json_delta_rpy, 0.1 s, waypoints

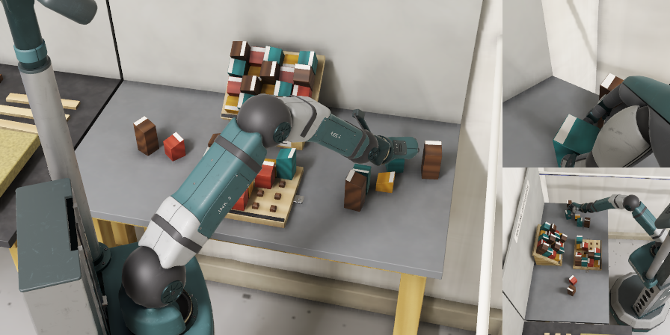R 697 377 57, 15 64 -76, 97 -23 0, 22, tips 15 21 124, 16 72 125, 6 43 71. Base. Camera 52 -913 1270, 16 73 -66, 97 -25 -4

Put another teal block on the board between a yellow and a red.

{"arm": {"position": {"x": 0.6, "y": 1.9, "z": 0.3}, "rotation": {"roll": -11.5, "pitch": 2.6, "yaw": 8.4}, "grip": 0.08, "thumb": {"thumb_x": -0.1, "thumb_y": 3.0, "thumb_z": -0.4}, "index": {"index_x": 0.2, "index_y": -4.3, "index_z": -0.9}, "middle": {"middle_x": 0.0, "middle_y": 0.0, "middle_z": -1.8}}}
